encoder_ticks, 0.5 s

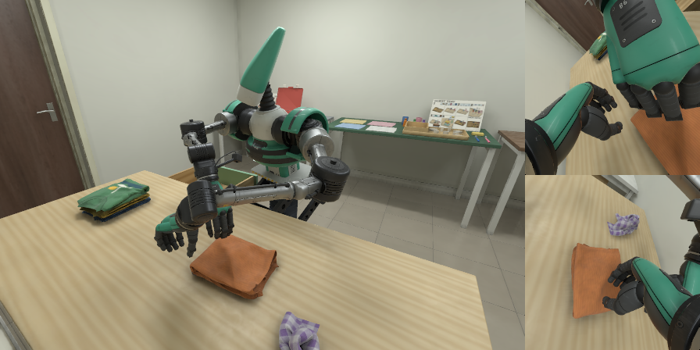R joints 99 -11 -86 63 89 -62 -6, 471 257 881, -3 -9 -100, 18 98 -9, 30, tips 15 25 125, 21 69 126, 4 69 126, -13 70 122, -28 71 109. L joints 85 54 -66 72 116 -78 -67, 590 265 879, 1 -10 -100, -19 98 -10, 30, tips 15 -24 124, 21 -69 125, 4 -69 125, -13 -70 122, -27 -71 109. Torso joints 173. Base. Camera 755 780 1286, -59 -71 -38, -77 64 -1
3180,1925,1072,2769,3062,1348,1976,30,15,25,125,21,69,126,4,69,126,-13,70,122,-28,71,109,3015,2667,1294,2864,3371,1164,1288,30,15,-24,124,21,-69,125,4,-69,125,-13,-70,122,-27,-71,109,173,0,0,2048

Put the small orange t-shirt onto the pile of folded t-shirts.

3205,1962,1042,2868,2976,1370,2212,30,15,24,125,21,70,126,4,69,126,-13,70,122,-28,72,109,3031,2651,1285,2856,3349,1143,1287,30,15,-24,124,21,-69,125,4,-69,125,-13,-70,122,-27,-72,109,173,0,0,2048
